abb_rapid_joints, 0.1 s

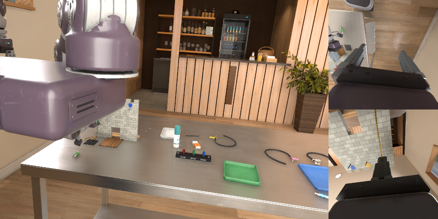R joints -46 91 22 53 41 -79 -9, 553 120 132, 99 11 0, -11 99 0, 1. L joints 35 23 16 111 0 30 -35, 354 396 293, 0 0 -100, 0 100 0, 94. Torso joints 913. Camera -355 -421 439, 93 25 -26, 28 -96 7
T_ROB_R: MoveAbsJ [-46.2,91.4,21.6,53.0,40.5,-79.1,-9.3], vmax, fine, tool0;
T_ROB_R: g_MoveTo 1.5;
T_ROB_L: MoveAbsJ [35.0,23.3,15.7,110.7,-0.1,30.3,-34.9], vmax, fine, tool0;
T_ROB_L: g_MoveTo 94.0;
Set_torso [912.7];

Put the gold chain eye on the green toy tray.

T_ROB_R: MoveAbsJ [-46.0,87.0,24.0,57.1,38.6,-79.9,-7.6], vmax, fine, tool0;
T_ROB_R: g_MoveTo 2.7;
